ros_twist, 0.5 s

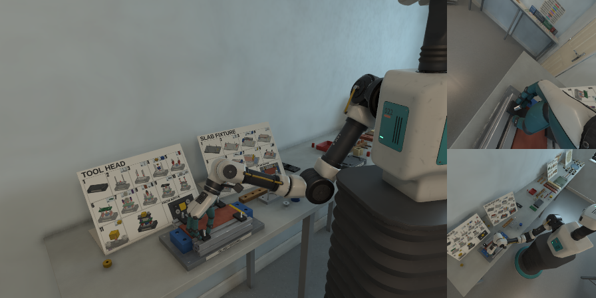R 549 -183 81, 1 1 -100, 86 51 2, 23, tips 15 26 124, 23 65 126, 6 65 125, -10 42 56, -22 42 51. Base. Camera 561 612 664, -11 -93 -35, -99 13 -4

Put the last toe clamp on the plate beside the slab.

twist: {linear: {x: 0.000, y: 0.000, z: 0.000}, angular: {x: 0.00, y: 0.00, z: 0.00}}
gripper: {position: 0.038}
thumb: {thumb_x: -0.001, thumb_y: -0.034, thumb_z: 0.005}
index: {index_x: 0.001, index_y: 0.027, index_z: 0.003}
middle: {middle_x: 0.000, middle_y: 0.025, middle_z: 0.004}
ring: {ring_x: 0.001, ring_y: -0.001, ring_z: 0.005}
little: {little_x: -0.001, little_y: -0.001, little_z: 0.003}
cmd_vel: {linear: {x: 0.000, y: 0.000}, angular: {z: 0.000}}
